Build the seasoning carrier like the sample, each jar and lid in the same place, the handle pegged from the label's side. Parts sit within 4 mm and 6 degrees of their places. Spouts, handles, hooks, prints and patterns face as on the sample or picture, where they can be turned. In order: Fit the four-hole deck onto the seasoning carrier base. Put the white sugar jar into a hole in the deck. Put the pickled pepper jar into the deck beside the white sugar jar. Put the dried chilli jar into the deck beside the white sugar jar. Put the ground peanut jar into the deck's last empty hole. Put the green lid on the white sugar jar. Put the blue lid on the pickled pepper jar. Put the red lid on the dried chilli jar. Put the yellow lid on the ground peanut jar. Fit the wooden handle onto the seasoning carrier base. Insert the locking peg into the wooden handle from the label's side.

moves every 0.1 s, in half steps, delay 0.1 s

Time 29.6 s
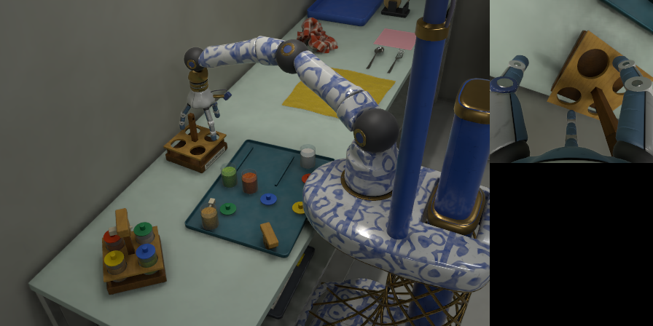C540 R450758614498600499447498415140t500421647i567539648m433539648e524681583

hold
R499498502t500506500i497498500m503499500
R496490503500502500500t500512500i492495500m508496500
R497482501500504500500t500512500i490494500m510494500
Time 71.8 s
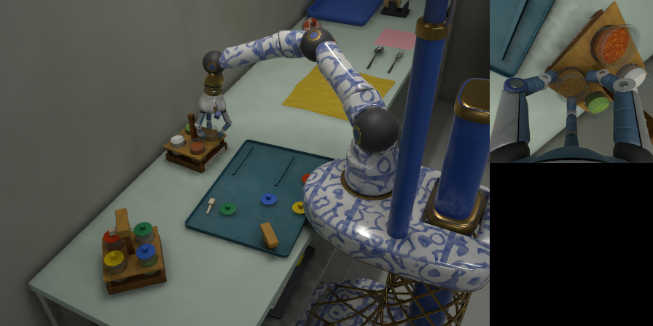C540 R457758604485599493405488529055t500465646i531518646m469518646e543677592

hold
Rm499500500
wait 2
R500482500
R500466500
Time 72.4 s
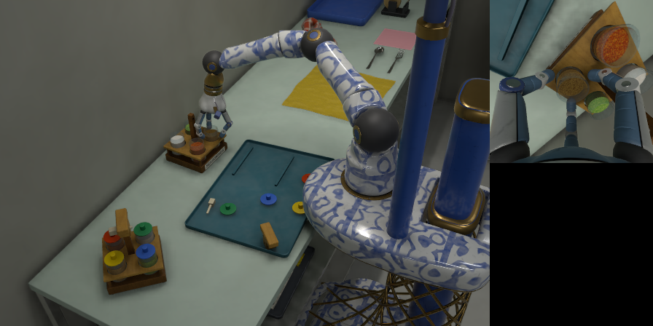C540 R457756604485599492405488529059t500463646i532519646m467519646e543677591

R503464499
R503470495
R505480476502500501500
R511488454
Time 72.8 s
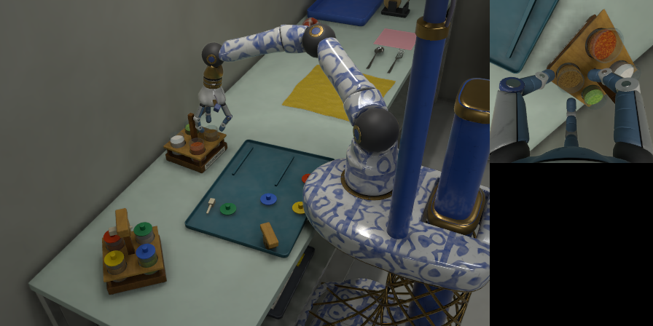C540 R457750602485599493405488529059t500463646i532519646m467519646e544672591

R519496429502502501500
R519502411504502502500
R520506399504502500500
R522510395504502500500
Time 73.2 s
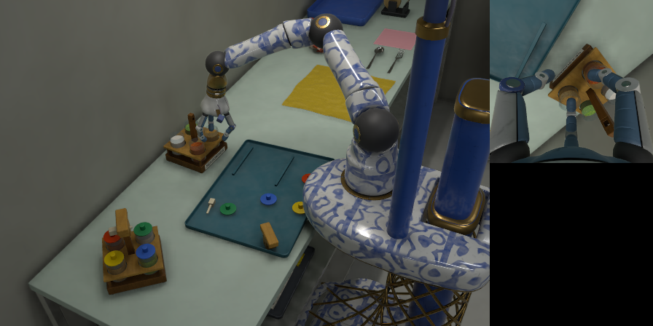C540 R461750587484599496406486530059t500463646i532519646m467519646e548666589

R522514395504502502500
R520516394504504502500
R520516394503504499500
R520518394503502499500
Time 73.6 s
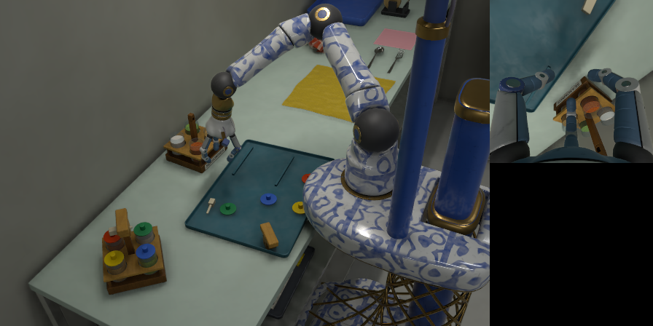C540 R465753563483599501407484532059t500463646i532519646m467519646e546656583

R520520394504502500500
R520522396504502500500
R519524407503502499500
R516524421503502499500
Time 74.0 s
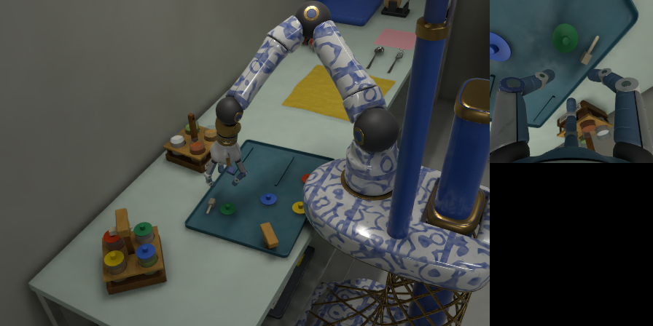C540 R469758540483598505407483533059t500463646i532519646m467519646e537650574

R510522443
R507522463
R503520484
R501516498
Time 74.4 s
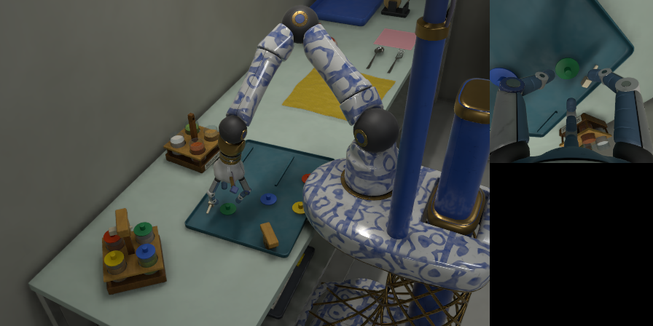C540 R472764529484599506407483533059t500463646i532519646m467519646e528650568

R499510502e496512507
Re499514511
hold
hold
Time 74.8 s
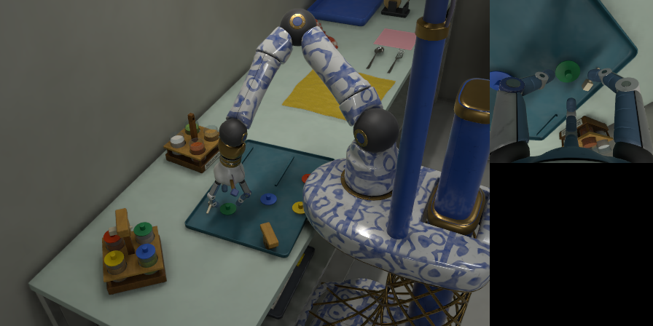C540 R471765529484599505407483533059t500463646i532519646m467519646e527652569

R500508500t500502500i498499500m502499500
R502518501t500507500i493496500m507496500
R500522500t500511500i490494500m510494500e489520508
R500522500t500510500i491495500m510495500e491528514
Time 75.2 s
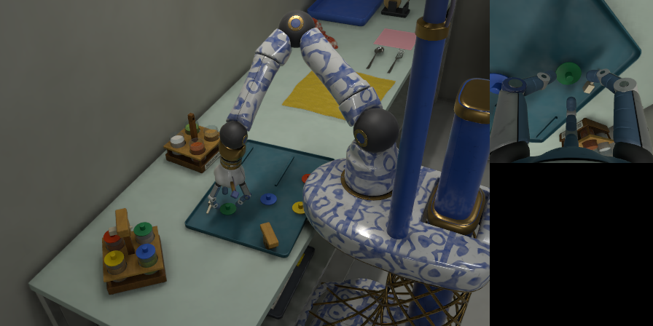C540 R471768529484599505407483533050t500467646i528516646m471517646e526654569

R500520500t500505499i493496498m508496498e493528514
R500518500t500500501i499499500m501499500e493526514
R500510500t500502500i497498499m503498499
Rt500511496i487492494m513492494
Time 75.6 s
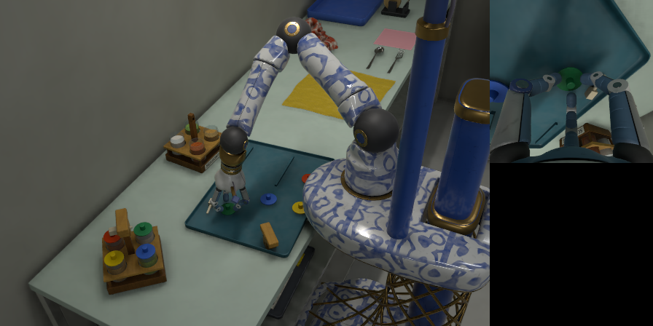C540 R471772529484599505407483533034t500474646i521512646m479512646e524660573

Rt500501500i499500500m501500500
Rt500506498i493496497m508496497
Rt500497503i504503504m496502504
Rt500504502i498499503m502499503
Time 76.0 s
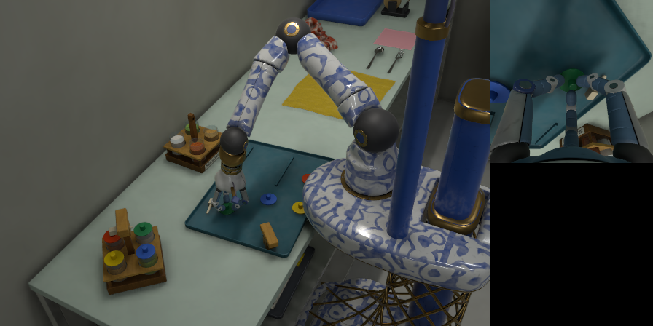C540 R471772529484599505407483533019t500480645i515508644m486508644e524660573

Rt500507502i496498503m499500503
Rt500503501i497498501m503498501
Rt500502500m502499500
Rt500506496i490494494m511494494
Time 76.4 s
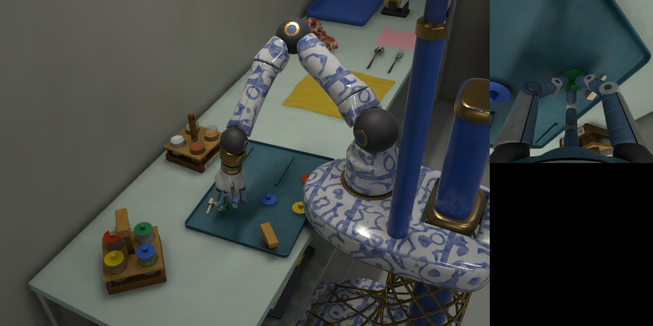C540 R471772529484599505407483533015t500485647i513508647m486508647e524660573

Rt500514492i481489487m520489487
Rt500515491i478488485m522488485
Ri478490485m522490485
Rt500512493i476490484m524489484
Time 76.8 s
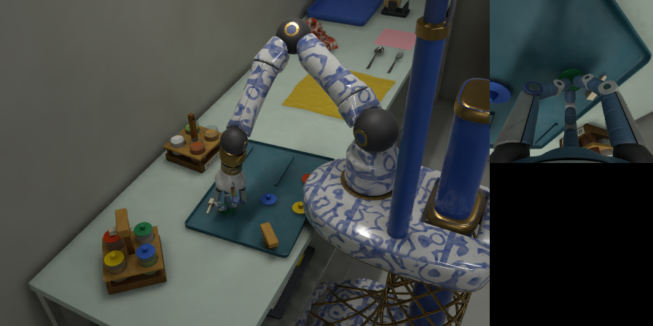C540 R471772529484599505407483533007t500491643i512504645m488504645e524660573

Rt500513493
Ri475490483m525489483
Rm525490483
Rm524490484
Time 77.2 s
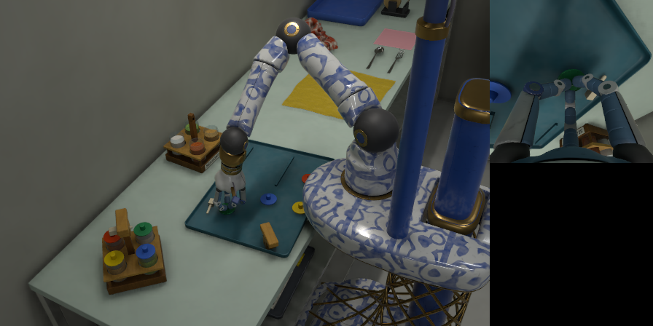C540 R471772529484599505407483533006t500491643i512504645m488504645e524660573

Rt500512493i476490484
R500498500
R502488501t500511494i477491485m523491485
R502474501
R496470505
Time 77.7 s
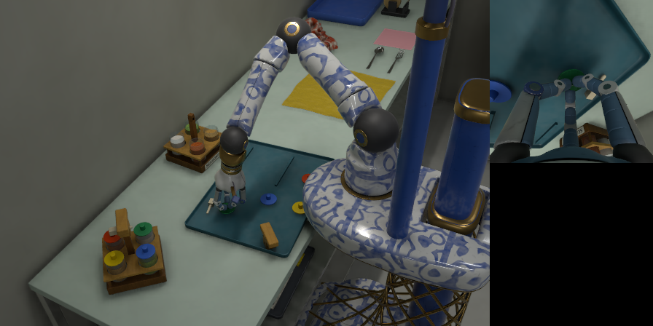C540 R472770529484599505407483533006t500491643i512504645m488504645e526658573

R487470514501502498500
R472466535
R460464554500504500500t500510494i477492486m523492486
R450462571500508500500
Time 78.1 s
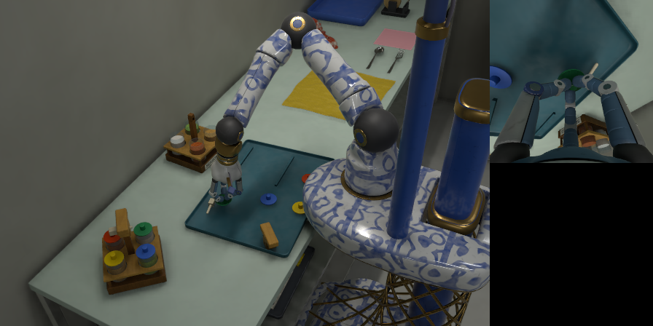C540 R467763535485599506408483534006t500491643i512504645m488504645e530656574

R444462579502508501500
R440464582502508501500
R439466584502510501500
R440468586501510503500
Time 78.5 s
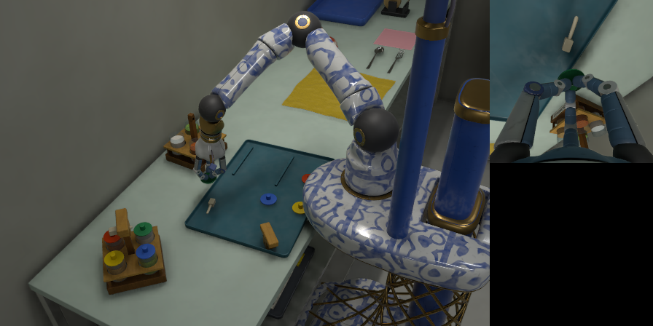C540 R455755552485599507410483540006t500491643i512504645m488505645e531659577

R440470586501510503500
R442472587501510503500
R441474589503510504500
R443476590503508504500i477493486m523493486
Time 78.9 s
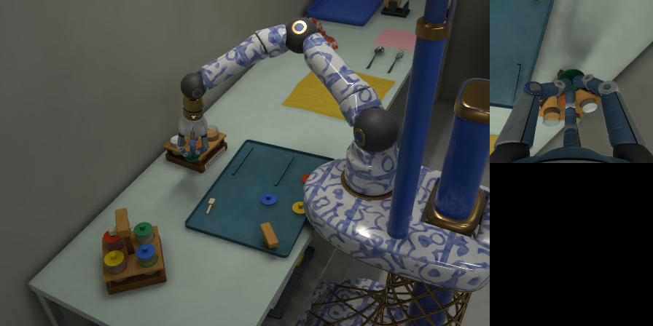C540 R442748572485598508413483547006t500491643i512504645m488505645e528665579

R444478588503508504500
R451484583501506503500
R460490572501504503500
R476500553
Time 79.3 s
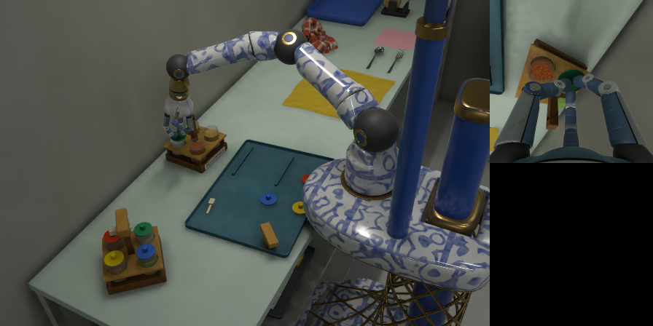C540 R431744591484598508416482551006t500492643i512505645m488505645e520674577

R490510535
R498514517
R501514503
R503510499
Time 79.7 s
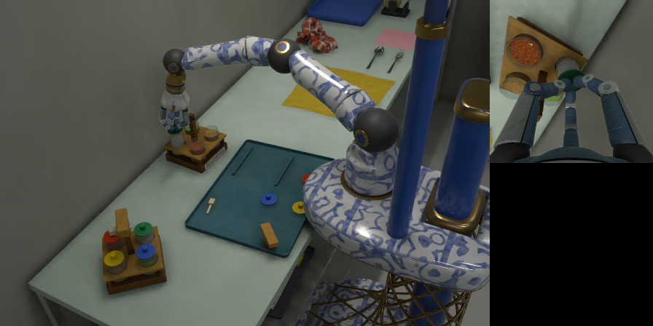C540 R429746598483598509417481552006t500492643i512505645m488505645e518677577

Rt500509495i476493485m524493485
R500500500
hold
hold
R500508500
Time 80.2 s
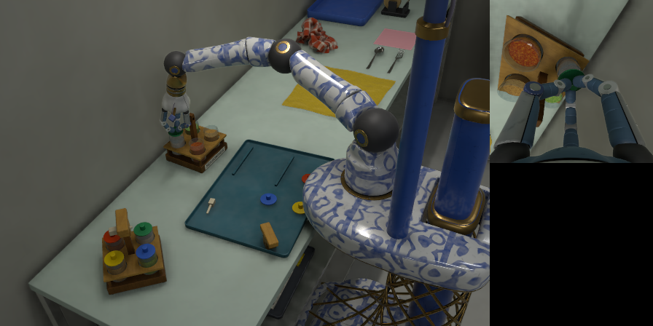C540 R429747597483598509417481552006t500492643i512505645m488505645e519677577

R501514498503500499500
R501516498
R501514498500500500500
R500512500
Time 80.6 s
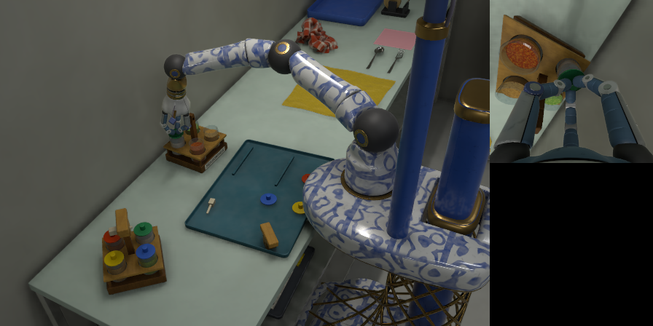C540 R429750597483598511417480551006t500492643i512505645m488505645e519678577

hold
R500502500
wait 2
Rt500504498i487496494m513496494
Rt500499500i499500500m501500500
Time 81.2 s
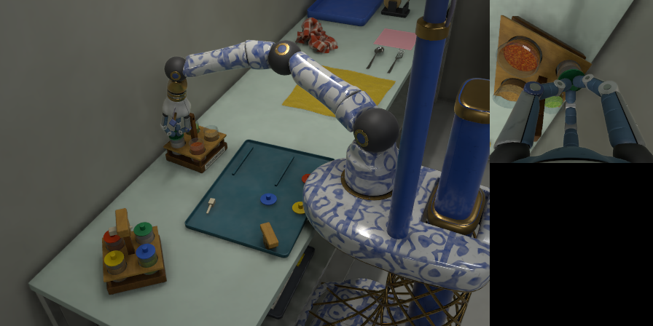C540 R429751597483598510417480551007t500491643i512505645m488505645e519679577

Ri501500500m499500500
R500502500t500499500i501501500m499501500
Rt500498500i501501500m499501500
Rt500497500i502501500m498501500
Rt500491501i507505500m493505500
Rt500490502i506505500
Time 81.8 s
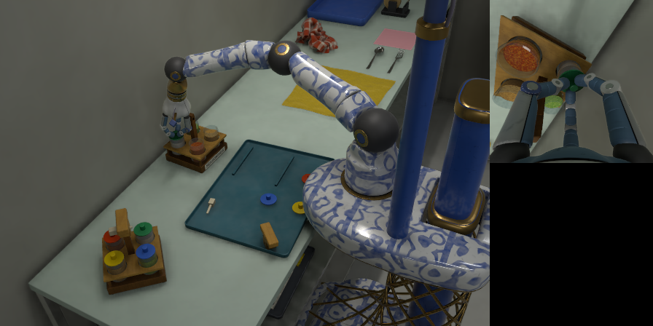C540 R429751597483598510417480551016t500487643i516507646m484508646e518679577

Rt500488503i505505501m496504501
Rt500489504m498502501
R500502500t500489504
Rt500490504
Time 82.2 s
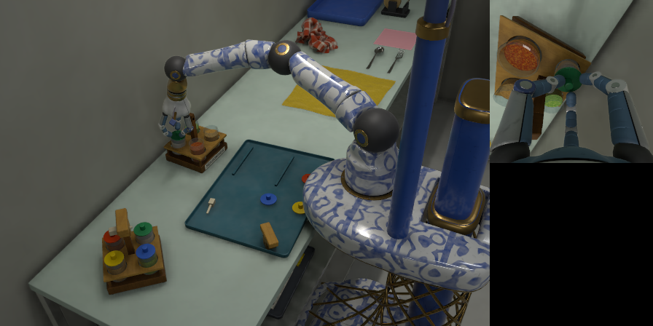C540 R429750597483598510417480552029t500479645i521512646m479512647e518678577

R500504500t500490503
R500504500t500491503
R500504500t500492503
R500502500
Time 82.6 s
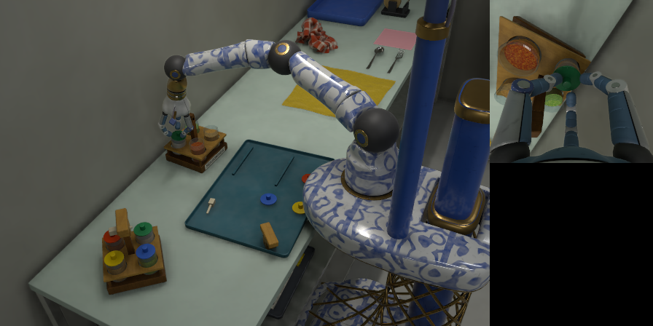C540 R429750597483598510417480552033t500474647i521512647m479512647e518678577

hold
R500504500
Rt500497501
hold
Rt500498501
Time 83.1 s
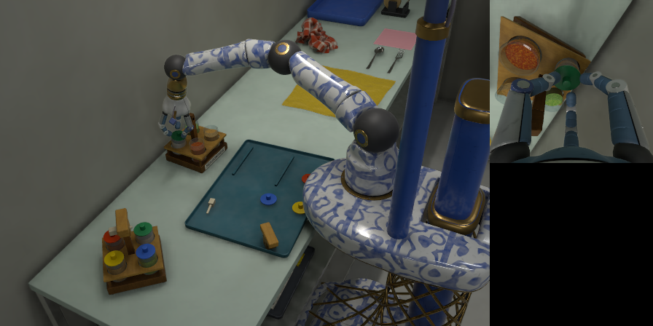C540 R429750597483598510417481552034t500472648i521512647m479512647e518678577

Rt500499500
Rt500500501
Rt500501500
R497502501
R496502503
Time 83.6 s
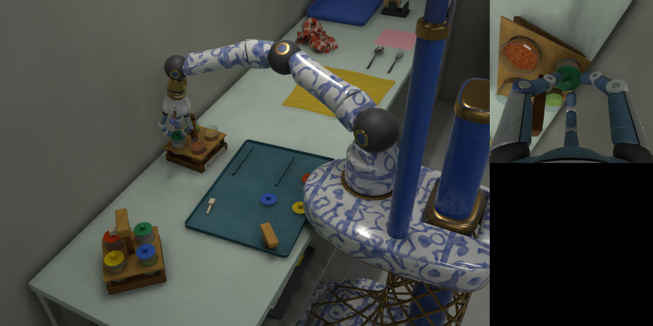C540 R429750597483598510417481552033t500475647i521512647m479512647e518678577

R495500502t500499500
R495498502t500499500
R496496503
R499494502t500501500
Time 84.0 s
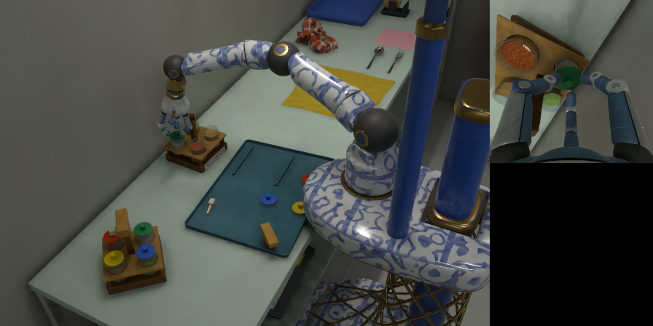C540 R428750598483598510417481551033t500474647i521512647m479512647e517679576

R499492502
R500492500
R500494500
hold
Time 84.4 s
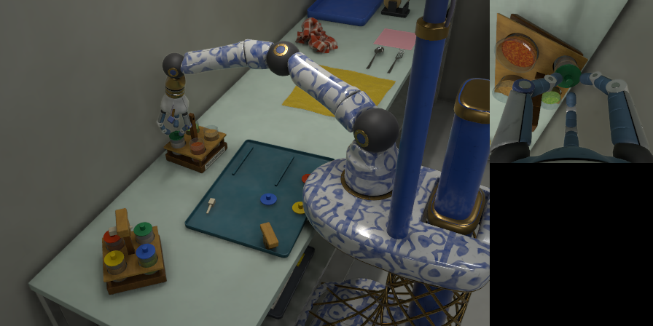C540 R428748598483598510417480551032t500475647i521512647m479512647e517678576

hold
R496490500
R495480497
R497480488501496498500
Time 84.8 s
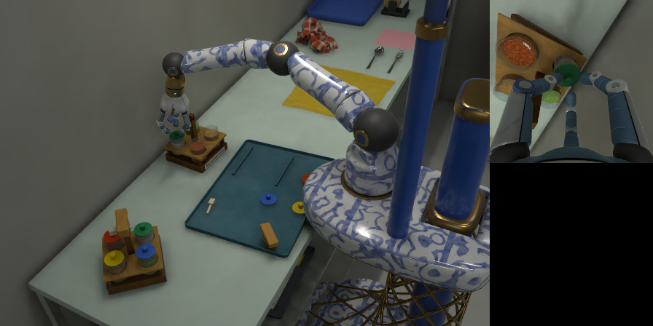C540 R427747598483598510417480552032t500475647i521512647m479512647e517678576

R504486478504492497500
R521494466504488495500
R542498454505486494500
R561504443506482492500
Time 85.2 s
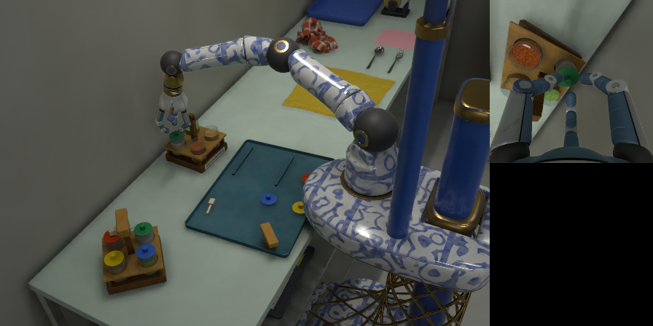C540 R430744592485598512413481545032t500475647i521512647m479512647e521672577

R573508438507476490500
R578512436505472489500
R580514437505472489500
R582514437504472487500
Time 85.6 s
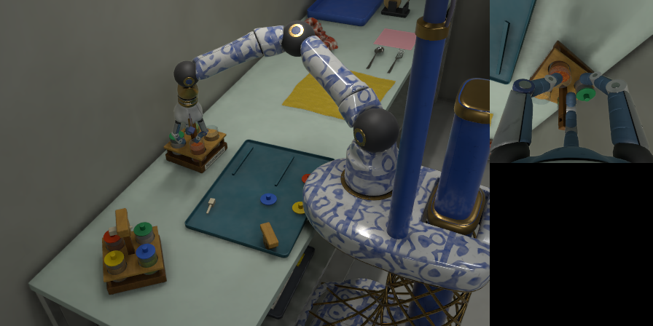C540 R444746580488598515406484530032t500475647i521512647m479512647e529664579

R582514437504470487500
R582516437504470487500
R581518439503470486500
R581518439501470485500
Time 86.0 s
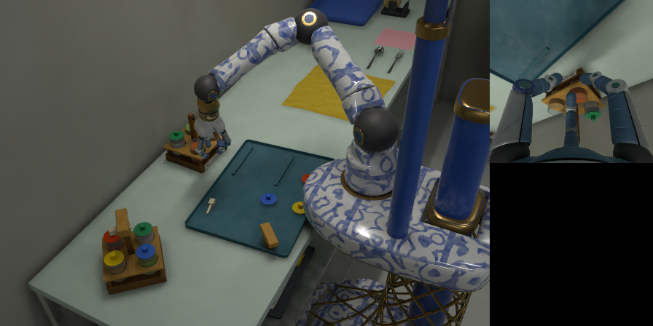C540 R462749566493598517401491508032t500475647i521512647m479512647e537656579

R583518440501472485500
R584520443502472487500
R582522442500474487500
R582524442500476487500
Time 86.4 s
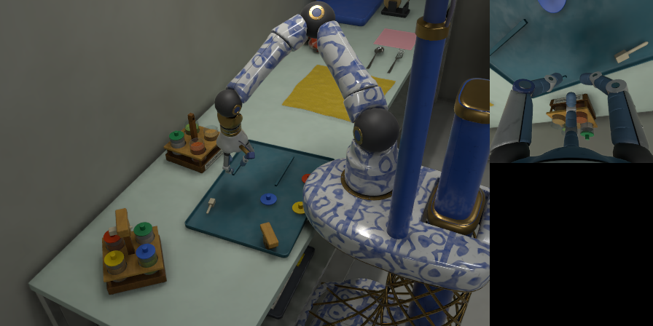C540 R482754551499598518401502483032t500475647i521512647m479512647e541651577

R578524445499476488500
R569524454498482490500
R556524463496488494500
R536524477497494496500
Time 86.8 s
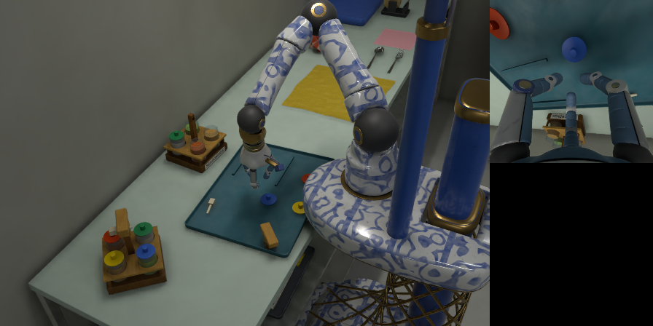C540 R498760540503598518406509468032t500475647i521512647m479512647e541649576

R519522489498498499500
R507518495
R501514498
R500508500
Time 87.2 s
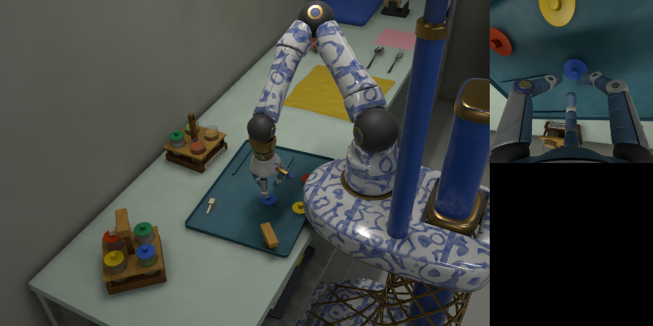C540 R502764537503598517406509466032t500475647i521512647m479512647e539651576

hold
R500500500
hold
hold
R500516500
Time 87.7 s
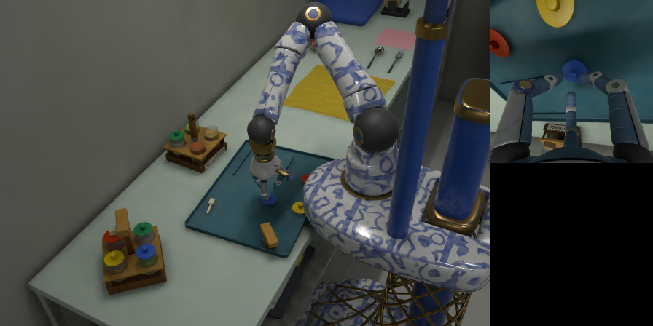C540 R502765537503598517406509466032t500475647i521512647m479512647e538652576

R500530500
R500532500
R502526501
R500514500
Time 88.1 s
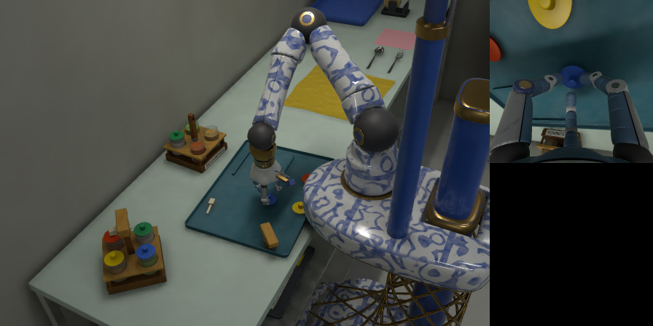C540 R502771538503598517406509466032t500475647i521512647m479512647e534656577

R500504500
R500502500
hold
Rt500504500i499500501m502499500
Rt500509500i495497501m507496500
Rt500505500i498499501m503498500
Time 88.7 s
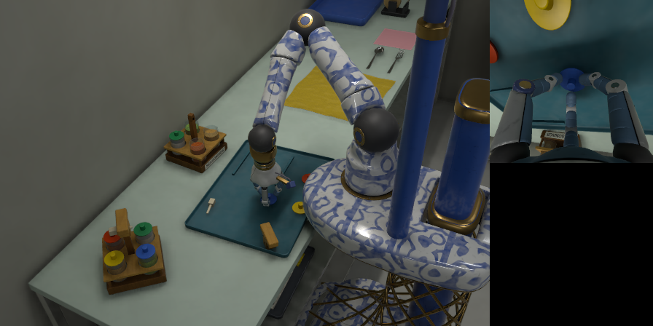C540 R502772537503598517406509466030t500476647i519511646m479511647e534657577

Rt500508497i492495497m510495496
Rt500516492i482490490m520489489
Rt500522487i474485482m527485481
Rt500517490i482490488m520486486
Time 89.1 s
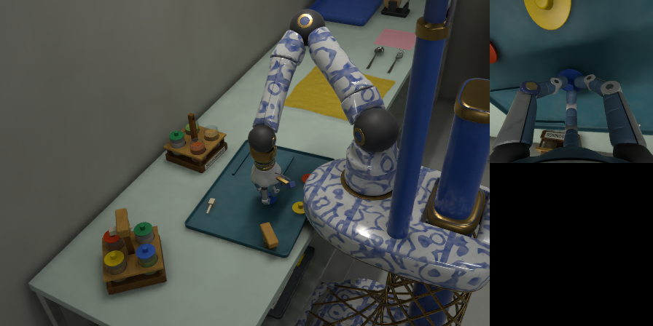C540 R502772537503598517406509466008t500487645i508505643m490508644e534657577

Rt500513493i488493493m515488490
Ri489494493
hold
Rm515487489
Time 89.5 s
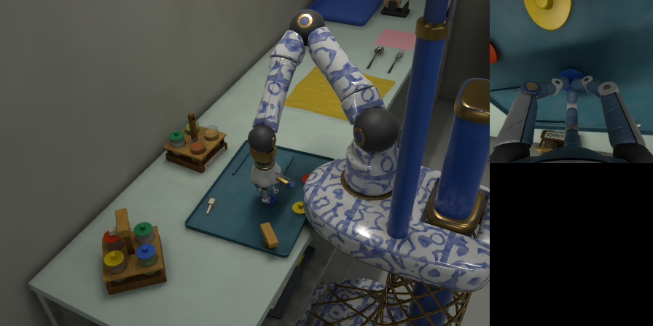C540 R502772537503598517406509466007t500487645i508504643m490508644e534657577

R500496500
R502486501
R503476504
R503472517499496502500
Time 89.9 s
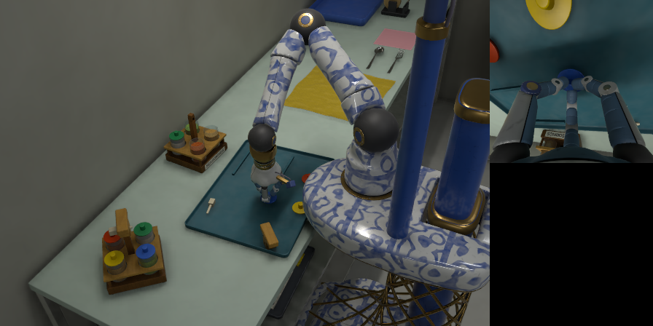C540 R502770538503598517406509466007t500487645i508504643m489507644e536655577

R500470536499494502500
R488468556499488502500
R472466575499480502500m514486489
R461468585499476502500
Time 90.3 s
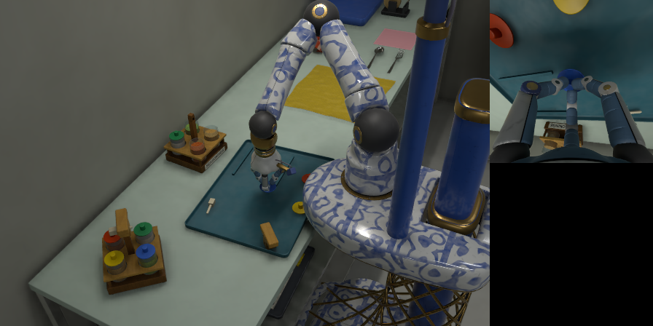C540 R500763547500599516409507459007t500487645i508504643m489507644e549650580

R453468586501472503500t500516492i486492491m517485487
R449468586502470501500t500518489i483491488m520483484e534516521
R445470586502470501500t500520488i481490486m522482482
R443472586502468501500
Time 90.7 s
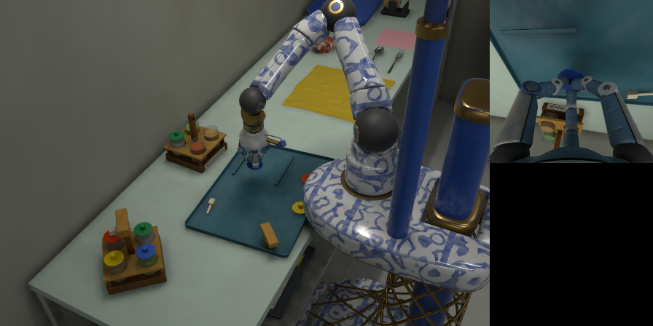C540 R490756566496599516419506441007t500487645i507504642m489506644e557653584

R440474582503468504500i482490487
R437474583503468504500
R436476582502468501500
R435478579503466499500
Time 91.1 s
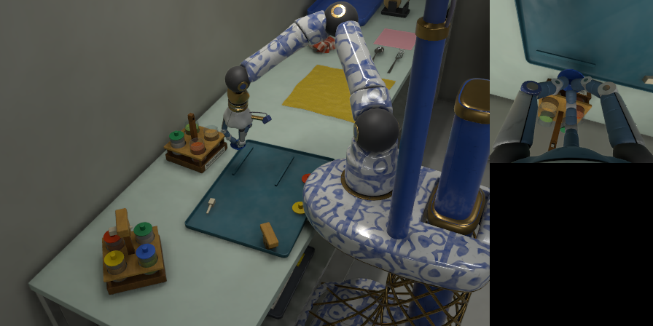C540 R477750585491599514436505424007t500487645i507504642m489506644e556660588

R433478578503466499500
R427480576504468502500
R424482574504470502500
R421484571503472499500i483489487m522481481
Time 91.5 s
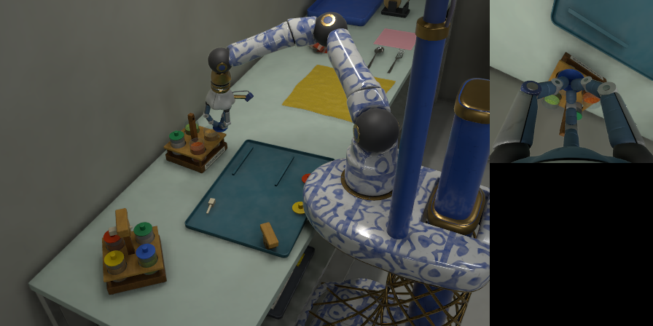C540 R462745603488598513456506410007t500487645i507504642m489506644e546669590

R419486565503472499500
R424492552504476500500
R433500532504482500500
R448510506503488499500
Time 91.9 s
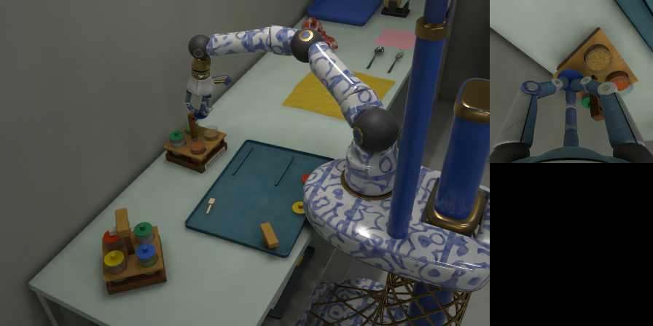C540 R447743615488599511473507404007t500486645i507504642m488506644e533677587

R465516485503492499500t499521487i484490488
R483516485t499519489i487491491m520483484
R495514493t499514492i492494495m515486489
R497510496502500501500t499515492
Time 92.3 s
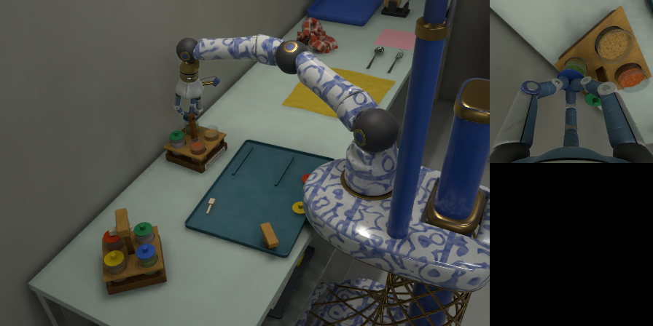C540 R440746615488599511479508403007t500486645i507504642m488506644e524682583

R499504497t499515492
Rm515485488
hold
hold
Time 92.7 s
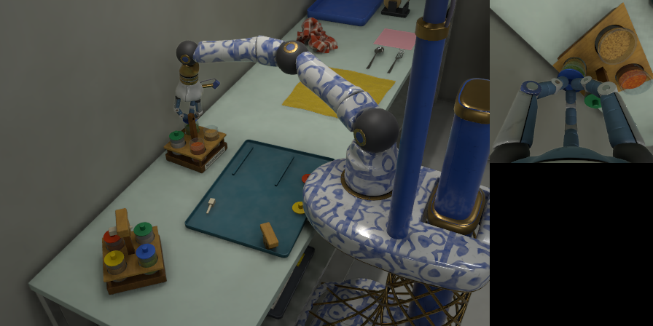C540 R439747615487599512479509403007t500486645i507504643m488506644e524682583

R501506498
R502510496503500499500
R501512498
R498512499
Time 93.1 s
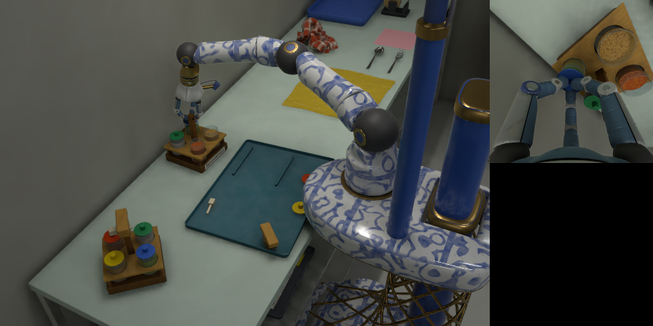C540 R440748614488598512479510403007t500486645i507504643m488506644e525682583

R500512500
R500510500t499516491i493494495
R500506500
R501504498
